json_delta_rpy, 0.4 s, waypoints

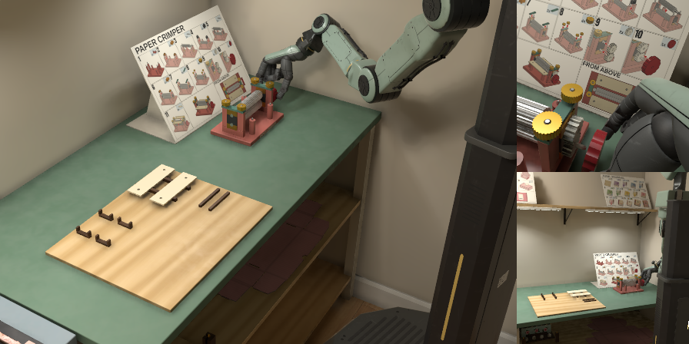R 717 -116 58, -10 39 -91, 97 24 0, 31, tips 21 22 149, 19 89 150, 8 54 76, -14 51 68. Base. Camera -651 1392 1099, 57 -61 -55, -72 -69 3

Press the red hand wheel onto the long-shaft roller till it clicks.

{"arm": {"position": {"x": -0.1, "y": 1.2, "z": 0.0}, "rotation": {"roll": 0.9, "pitch": 0.5, "yaw": 0.8}, "grip": 0.14, "thumb": {"thumb_x": 1.6, "thumb_y": 28.1, "thumb_z": -6.0}, "index": {"index_x": 3.7, "index_y": -25.6, "index_z": -6.0}, "middle": {"middle_x": 0.0, "middle_y": -0.8, "middle_z": 0.7}, "ring": {"ring_x": 0.0, "ring_y": -0.4, "ring_z": 0.2}}}
